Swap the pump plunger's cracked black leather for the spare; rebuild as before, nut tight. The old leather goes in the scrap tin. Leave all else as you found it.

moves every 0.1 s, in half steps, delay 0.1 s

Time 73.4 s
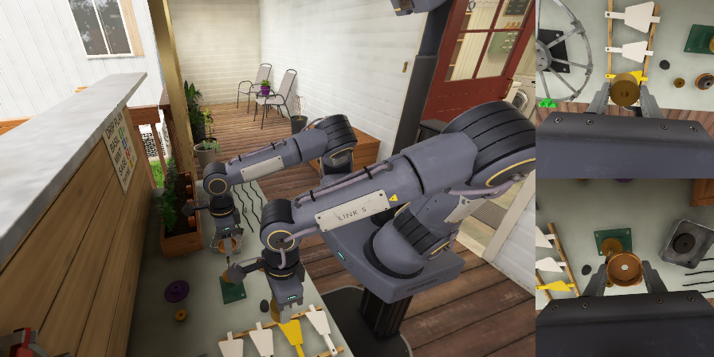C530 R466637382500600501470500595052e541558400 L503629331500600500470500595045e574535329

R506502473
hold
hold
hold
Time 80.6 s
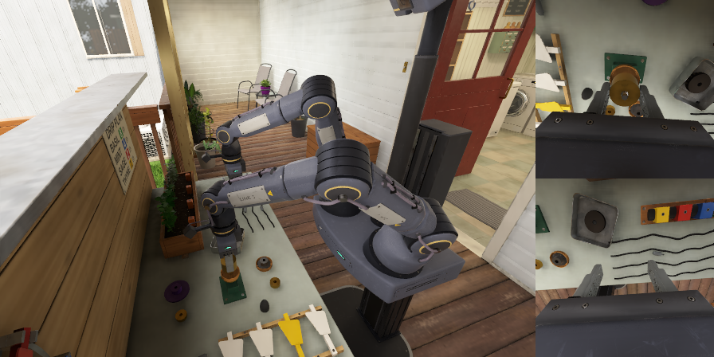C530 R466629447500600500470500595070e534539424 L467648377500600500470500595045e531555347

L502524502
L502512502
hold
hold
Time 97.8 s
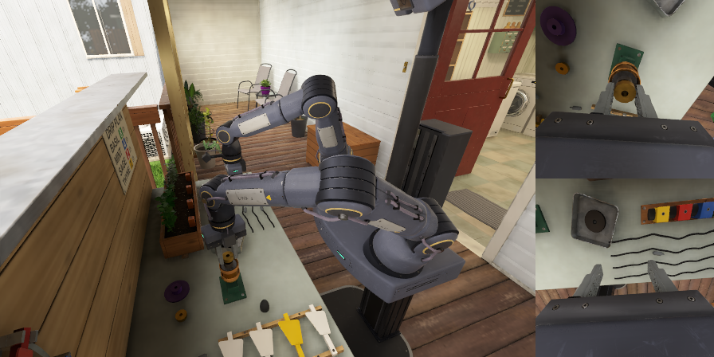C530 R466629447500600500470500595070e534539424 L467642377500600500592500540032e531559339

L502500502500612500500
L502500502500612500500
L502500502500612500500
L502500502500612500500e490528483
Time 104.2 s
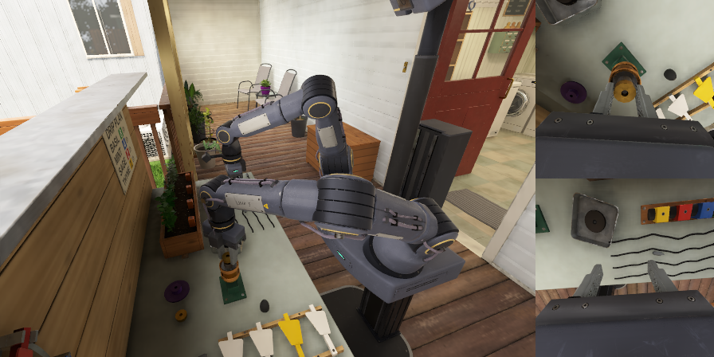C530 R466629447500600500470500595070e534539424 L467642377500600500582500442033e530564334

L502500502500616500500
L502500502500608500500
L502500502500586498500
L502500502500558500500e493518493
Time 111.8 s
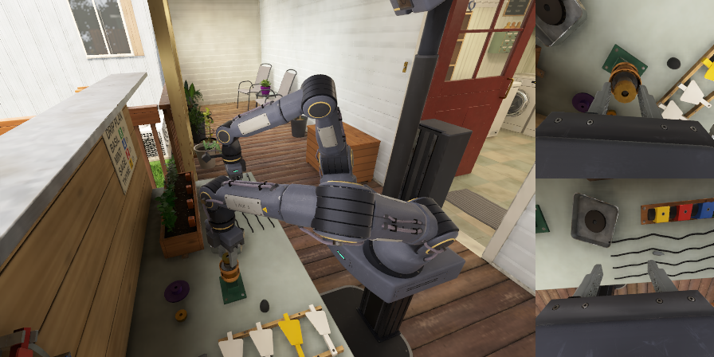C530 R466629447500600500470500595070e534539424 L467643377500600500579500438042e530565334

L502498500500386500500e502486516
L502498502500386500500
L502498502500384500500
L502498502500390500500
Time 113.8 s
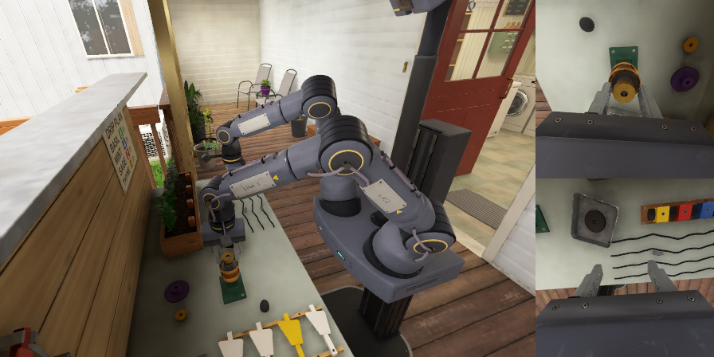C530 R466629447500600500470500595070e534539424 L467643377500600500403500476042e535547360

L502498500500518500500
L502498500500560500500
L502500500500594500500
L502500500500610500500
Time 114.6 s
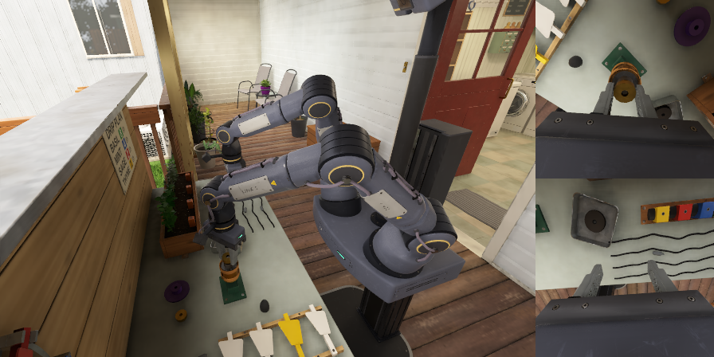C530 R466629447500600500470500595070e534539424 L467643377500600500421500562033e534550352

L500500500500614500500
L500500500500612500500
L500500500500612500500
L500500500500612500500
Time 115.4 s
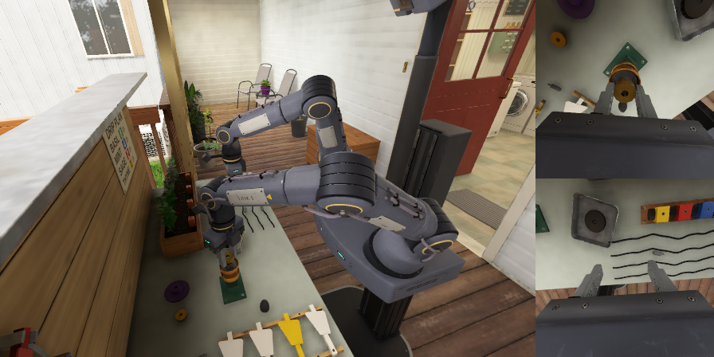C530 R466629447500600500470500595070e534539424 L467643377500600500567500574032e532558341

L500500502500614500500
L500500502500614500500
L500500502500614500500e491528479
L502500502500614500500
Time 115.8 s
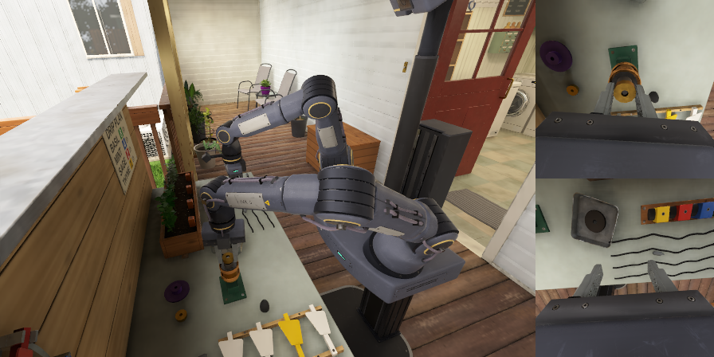C530 R466629447500600500470500595070e534539424 L467643377500600500600500501032e531561337

L502500502500614500500
L502500502500614500500
L502500502500616500500
L502500502500614500500e492528485
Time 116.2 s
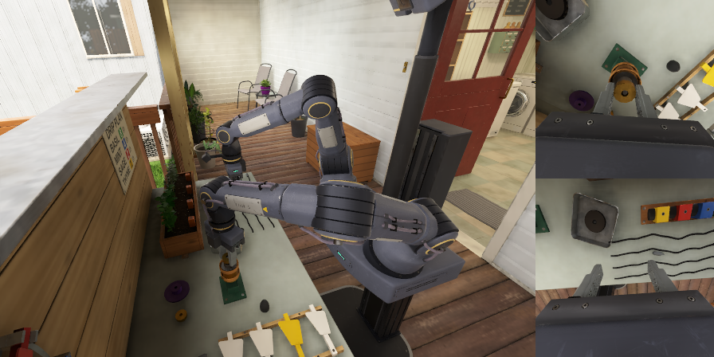C530 R466629447500600500470500595070e534539424 L467643377500600500569500427032e530566333

L502500502500610500500
L502498502500588500500
L502498502500558500500
L502498500500530500500
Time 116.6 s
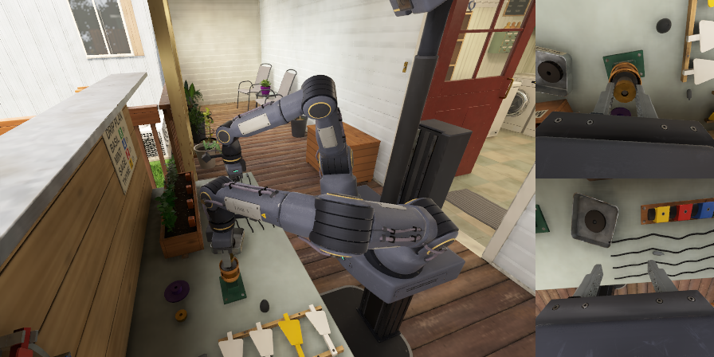C530 R466629447500600500470500595070e534539424 L467643377500600500500500400032e529570331

hold
hold
hold
L502498500500488500510
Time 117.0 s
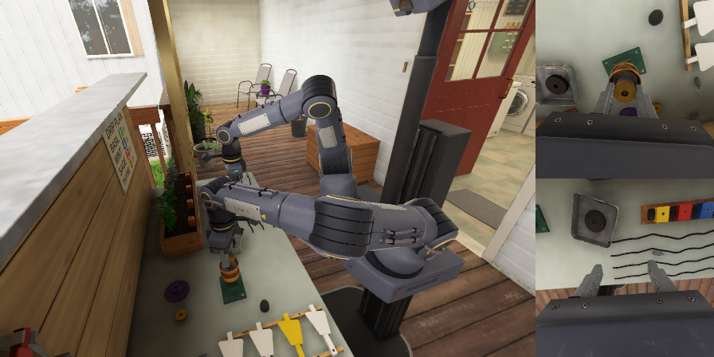C530 R466629447500600500470500595070e534539424 L467643377500600500487500401032e529571330

L502498500500472500500
L502498500500440500500e499496504
L502498502500412500500
L502500502500398500500
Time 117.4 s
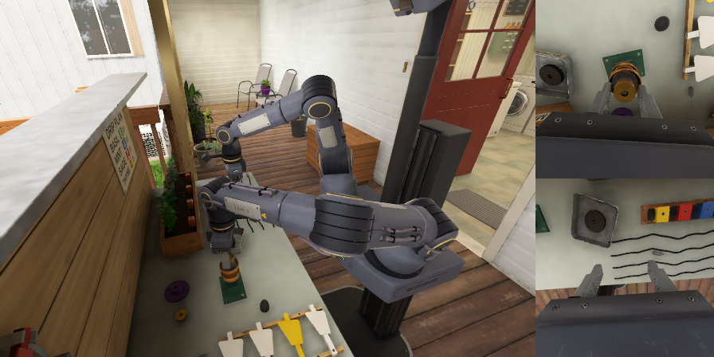C530 R466629447500600500470500595070e534539424 L467643377500600500510500400042e529570331

L502498502500394500500
L502498500500392500500
L502498500500392500500e502486514
L502498500500392500500
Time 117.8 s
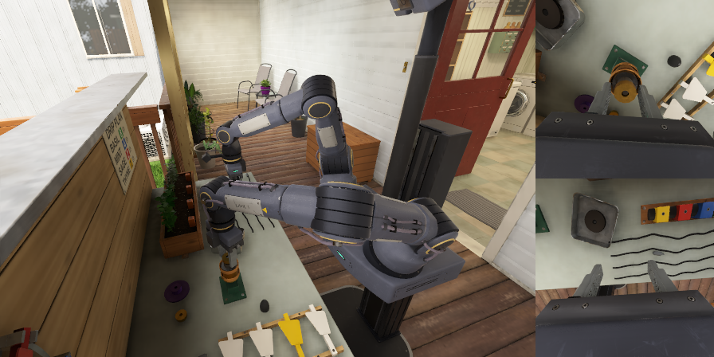C530 R466629447500600500470500595070e534539424 L467643377500600500575500434042e530565334

L502498502500394500500
L502498502500392500500
L502498502500394500500
L502500500500394500500e502486514
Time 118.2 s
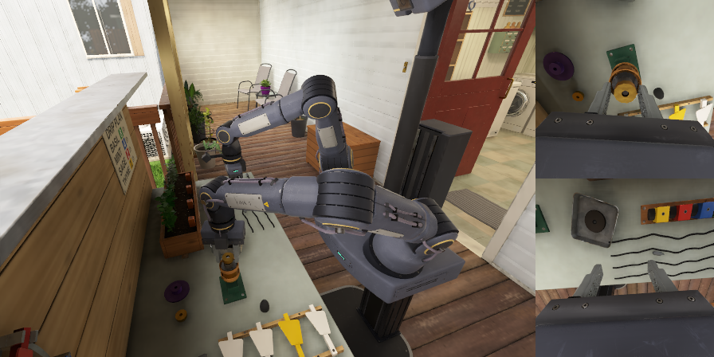C530 R466629447500600500470500595070e534539424 L467643377500600500600500507042e531561337

L502498500500394500500
L504498499500392500500
L502498502500394500500
L502498502500394500500
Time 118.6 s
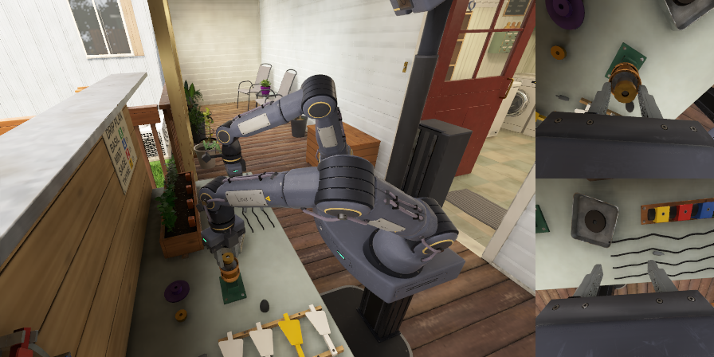C530 R466629447500600500470500595070e534539424 L467643377500600500565500576042e532557341

L500498500500394500500e503488520
L502498500500394500500
L502500500500394500500
L502498502500392500500
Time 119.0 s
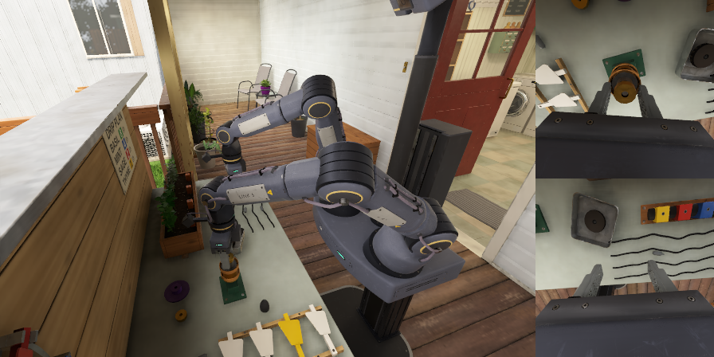C530 R466629447500600500470500595070e534539424 L467643377500600500494500600042e532554346

L502498502500392500500
L502498500500394500500e503490522
L502498500500392500500
L502498500500394500500
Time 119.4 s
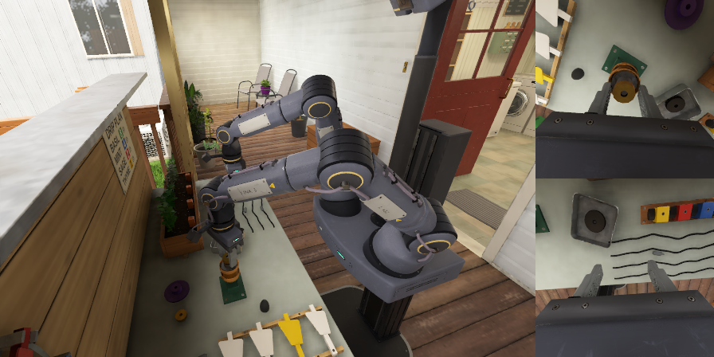C530 R466629447500600500470500595070e534539424 L467643377500600500425500566042e533551351

L502498500500392502500
L502500502500392500500
L504498501500394500500e500494526
L502498500498394500500
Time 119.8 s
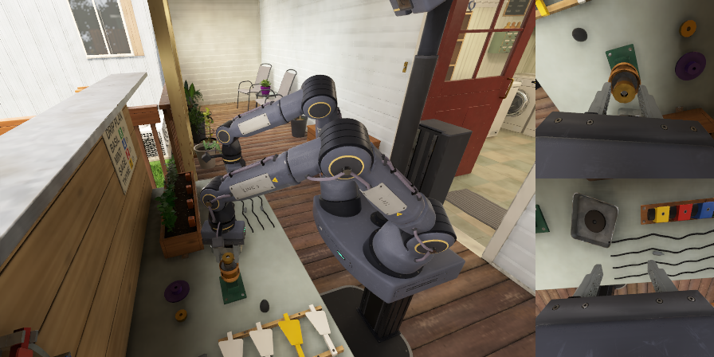C530 R466629447500600500470500595070e534539424 L467643377500600500400500493042e534548358

L502498500498396500500
L502500500500416500500
L502498500500444500460
L502498500500470500460
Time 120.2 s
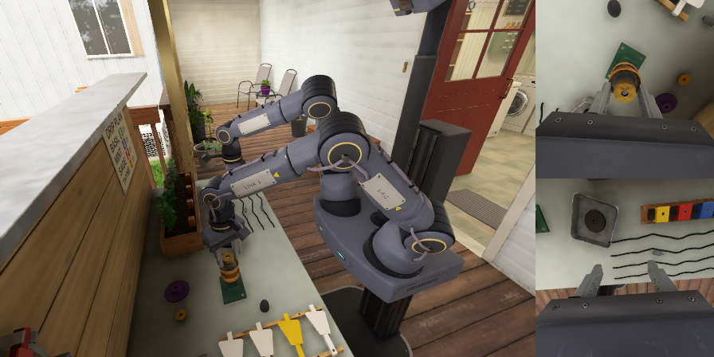C530 R466629447500600500470500595070e534539424 L467643377500600500429500430042e535547364

L502498500500490502460
L502500500500500502462
hold
hold
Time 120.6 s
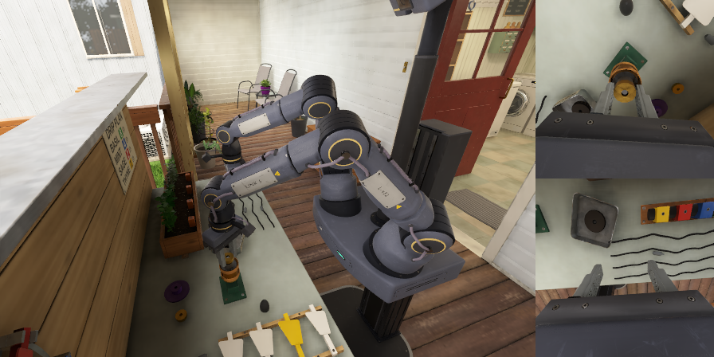C530 R466629447500600500470500595070e534539424 L467643377500600500439500421033e535546365

hold
hold
L502500500500510500500
L502500500500528500500
L502500500500562500500
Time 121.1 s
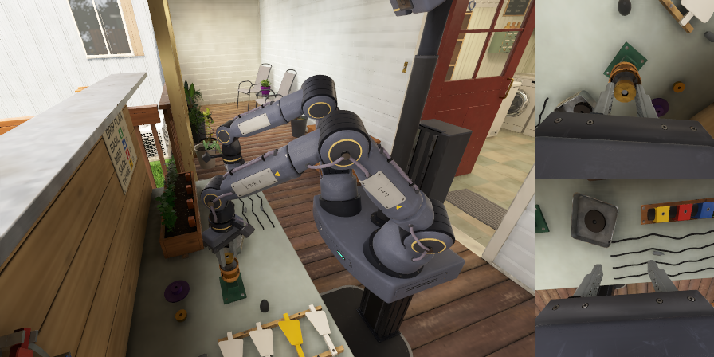C530 R466629447500600500470500595070e534539424 L467643377500600500435500424033e535546364

L502500500500594500500
L502500500500610500500e493512463
L502500500500612500500
L502500500500610500500
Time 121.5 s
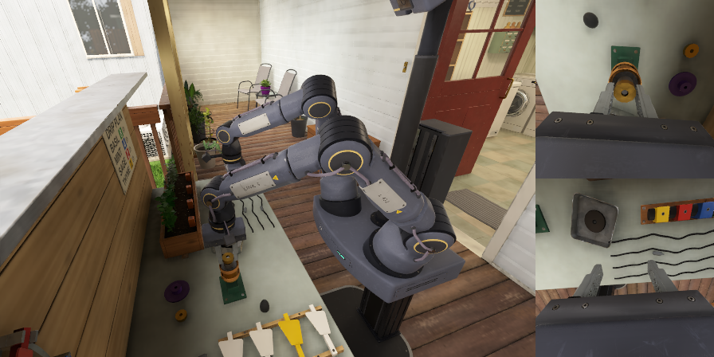C530 R466629447500600500470500595070e534539424 L467643377500600500401500483033e534548359

L502500500500610500500
L502500500500612500500
L500500500500614500500
L500500500500612500500e493520467
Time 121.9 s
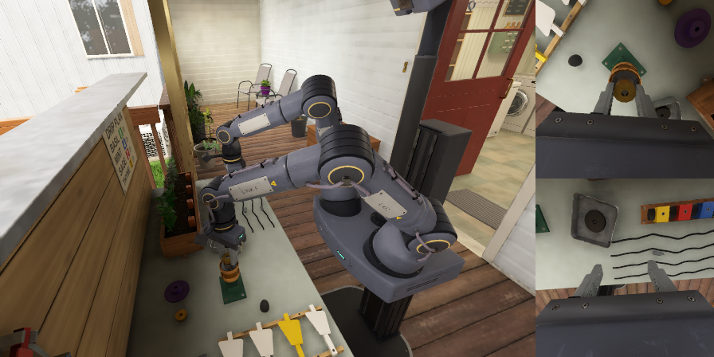C530 R466629447500600500470500595070e534539424 L467643377500600500420500560033e534550353

L500500500500612500500
L500500500500614500500
L500500500500614500500
L500500500500614500500
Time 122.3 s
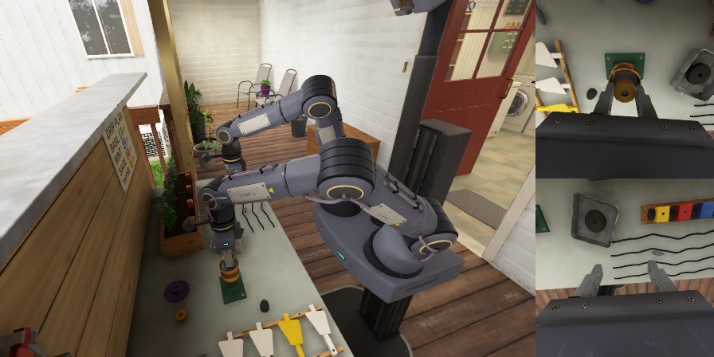C530 R466629447500600500470500595070e534539424 L467643377500600500490500599033e533553347

L500500500500612500500
L500500500502614500500e492526471
L500500502502610500500
L500500502500588500500
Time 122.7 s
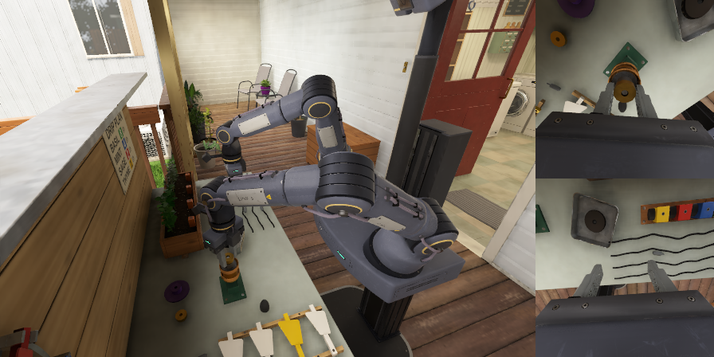C530 R466629447500600500470500595070e534539424 L467643377500600500566500575033e532557341

L500500502500568500500
L500500502500558500500
L500500502500556500500
L500500502500554500500
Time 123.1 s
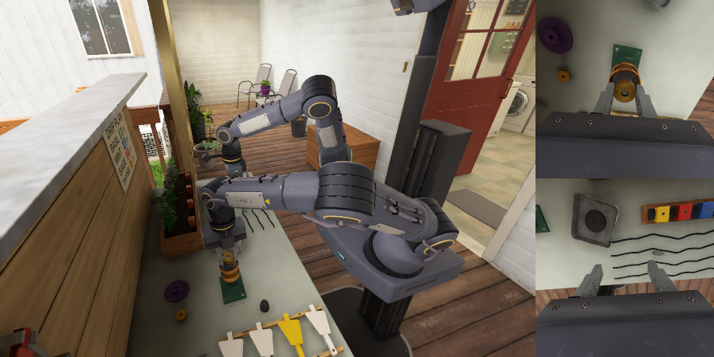C530 R466629447500600500470500595070e534539424 L467643377500600500594500533033e531560339

L500500502500554500500
L500500502500556500500e494518487
L500500502500556500500
L502500502500556500500
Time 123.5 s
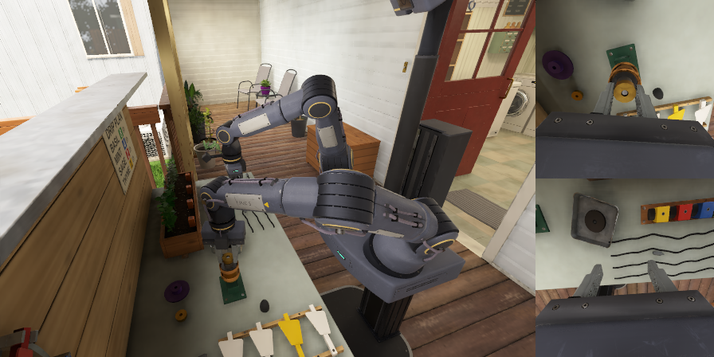C530 R466629447500600500470500595070e534539424 L467643377500600500600500493033e530562336

L502500502500554500500
L502500502500554500500
L502500502500556500500
L502500502500554498500
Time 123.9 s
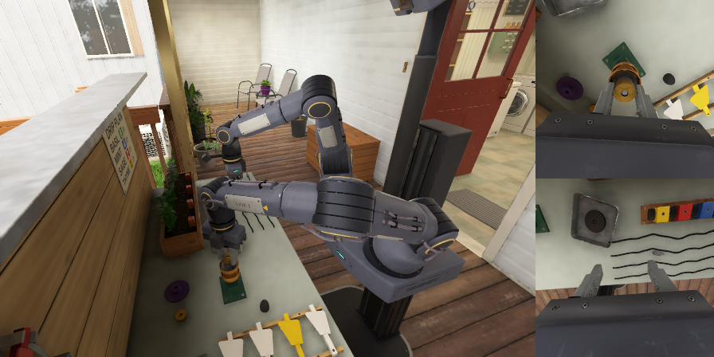C530 R466629447500600500470500595070e534539424 L467643377500600500589500455033e530564334

L502500502500556498500
L502500502500556500500
L502500502500554500500
L502500502500554500500e495518491
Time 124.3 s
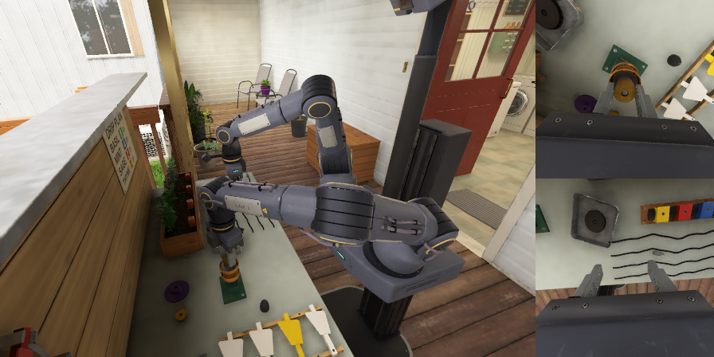C530 R466629447500600500470500595070e534539424 L467643377500600500564500423033e529566333

L502500502500552500500
L502500502500540500500
L502500502500528500500
L502500502500522500500
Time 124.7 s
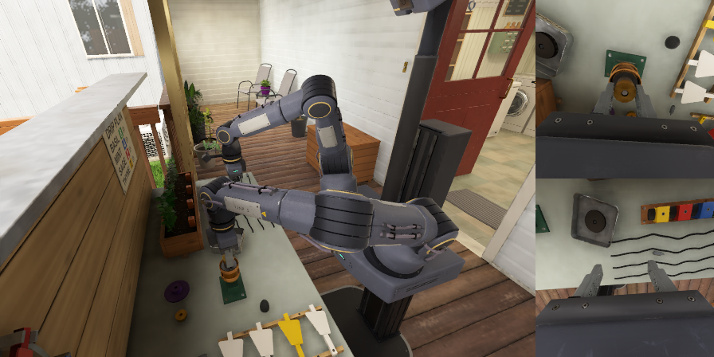C530 R466629447500600500470500595070e534539424 L467643377500600500536500407033e529568332

L502500502500520500500
L502498502500498500500
hold
hold
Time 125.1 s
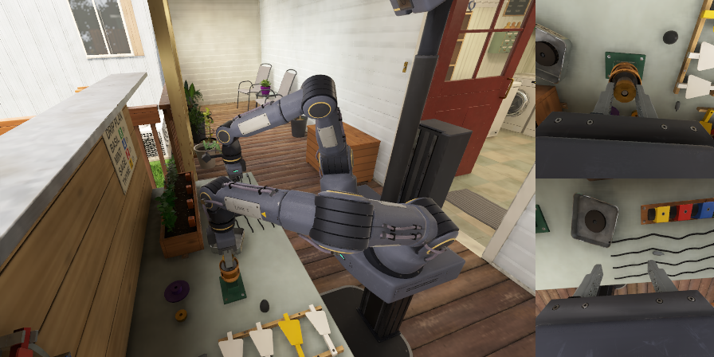C530 R466629447500600500470500595070e534539424 L467643377500600500531500405033e529569331

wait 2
L502498500500510500500
L502498502500522500500
L502498500500530500500
L502498500500532500500
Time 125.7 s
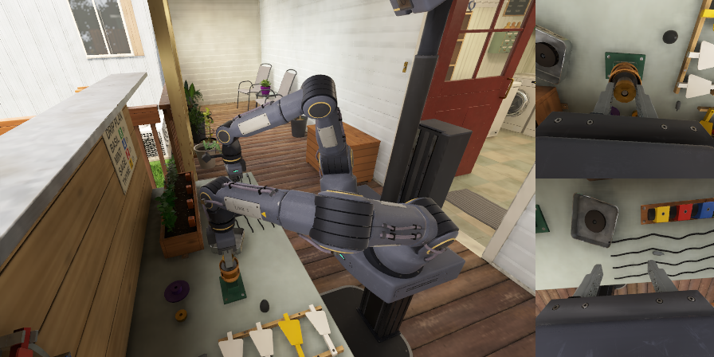C530 R466629447500600500470500595070e534539424 L467643377500600500526500403033e529569331

hold
L502498502500510500500
L502498502500504500500
hold
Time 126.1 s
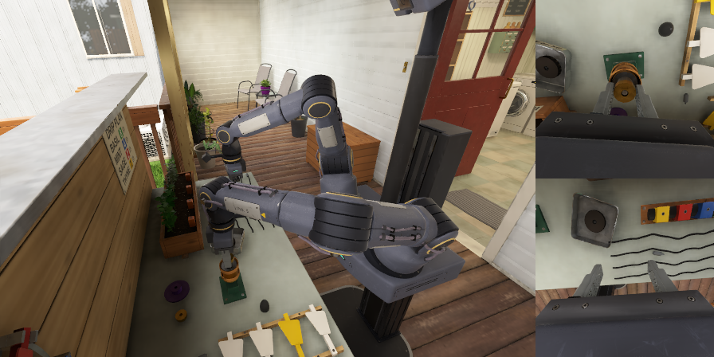C530 R466629447500600500470500595070e534539424 L467643377500600500513500401033e529570331

L502498502500502500514
hold
hold
hold
hold
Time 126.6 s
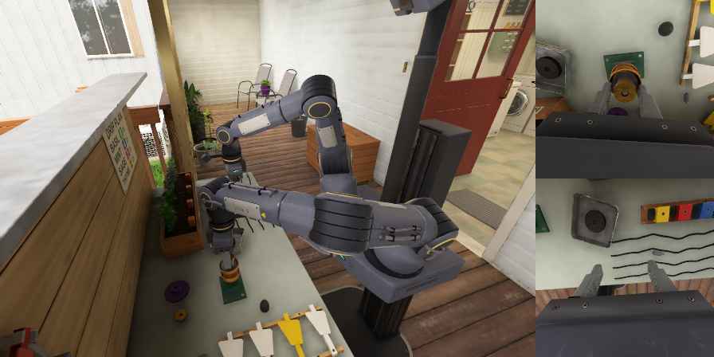C530 R466629447500600500470500595070e534539424 L467643377500600500512500401047e529570331

L502500500
L502496500
L502480500
L504460497500498500500
L518444487500490500500
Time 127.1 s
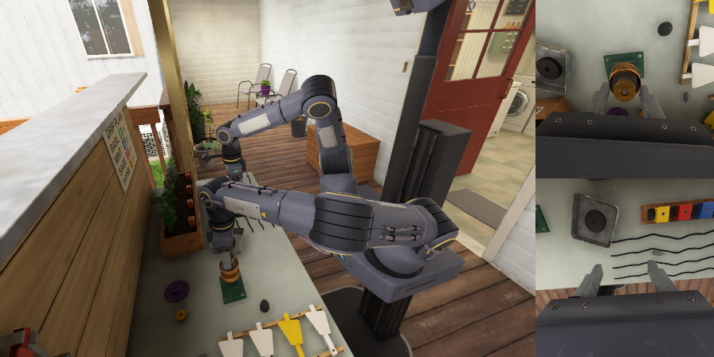C530 R466629447500600500470500595070e534539424 L467642377500600500512500401047e529569331

L538438472500482500533
L562452453500472500500e560458457
L578470440500466500500e575460447
L587480431500462500500
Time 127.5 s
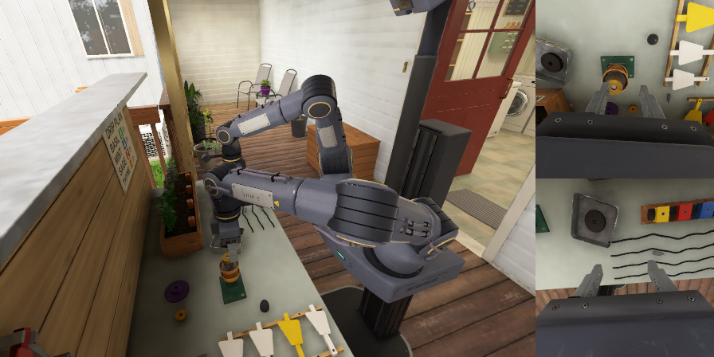C530 R466629447500600500470500595070e534539424 L474630372500600500524500403053e537561326

L589480431500462500500
L586480435500464500500
L584480437500464498500
L566484450500468498500
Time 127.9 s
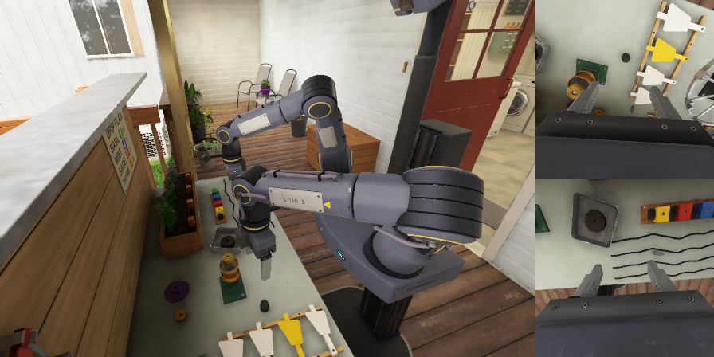C530 R466629447500600500470500595070e534539424 L492626357499600500549500413080e558550317

L545488465500476500500
L522494485500488500500
L508498497500496498500
hold
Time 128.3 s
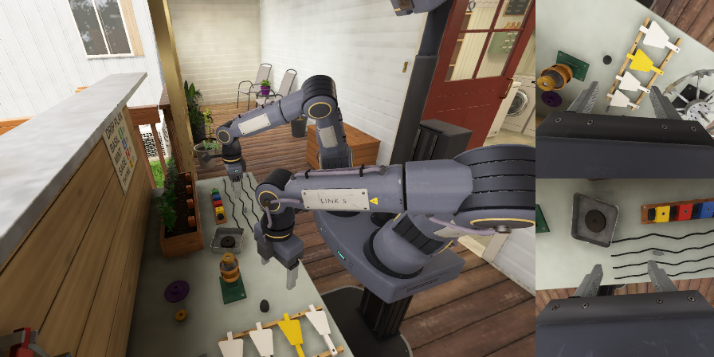C530 R466629447500600500470500595070e534539424 L502624349499600500564501423080e571544317

hold
hold
hold
hold
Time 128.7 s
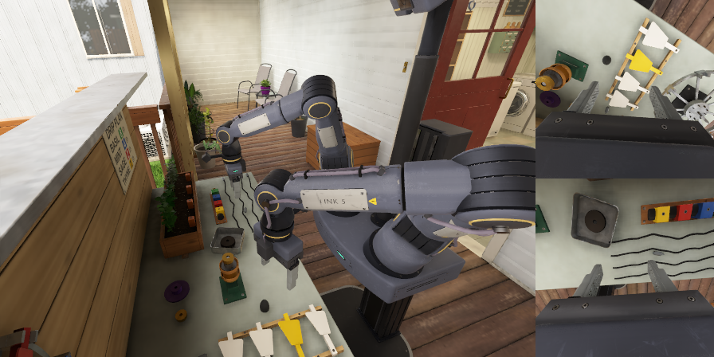C530 R466629447500600500470500595070e534539424 L502624349500600500564500423080e571545317

hold
hold
hold
hold
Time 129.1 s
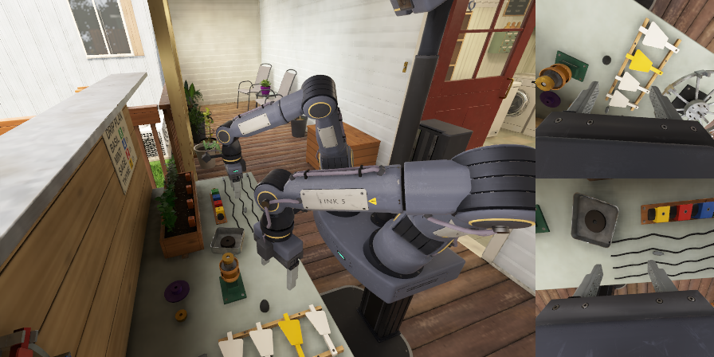C530 R466629447500600500470500595070e534539424 L502624349500600500564500423080e571545317

hold
hold
hold
hold
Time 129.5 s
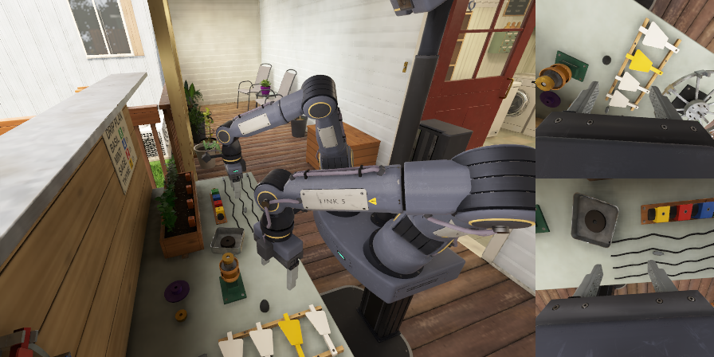C530 R466629447500600500470500595070e534539424 L502624349500600500564500423080e571545317

done
